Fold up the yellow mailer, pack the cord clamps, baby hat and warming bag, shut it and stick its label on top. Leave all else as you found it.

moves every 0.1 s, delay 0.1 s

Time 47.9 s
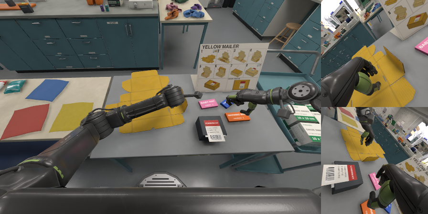C554 R589617332493600505423491563027t516518607i516576608m506543574r490540566l478539560e632552247 L514630352501600505502505400026t515473624i521433625m504431625r487430621l472428609e441595300 E500554

L509500506501519499500
L509501506501519499500e493493505
L509501507502519499500e493492505
L510500506502519498500e495493504
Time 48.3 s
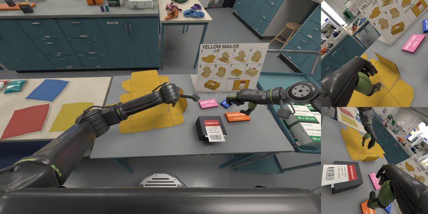C554 R589617332493600505423491563027t516518607i516576608m506543574r490540566l478539560e632552247 L518631355504600506473507404029t515475624i521431625m504431625r487430621l472428609e437592302 E500554

L509500506501519498500
L509500506501519499500
L509500507501519499500
L510500506502519499500
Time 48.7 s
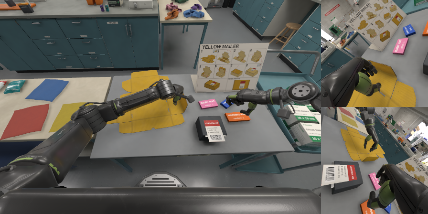C554 R589617332493600505423491563027t516518607i516576608m506543574r490540566l478539560e632552247 L523631358507600506448509415029t515475624i521431625m504431625r487430621l472428609e436590304 E500554

L509500506502519499500
L509500506501519499500
L509499507501519499500
L510500506502519499500
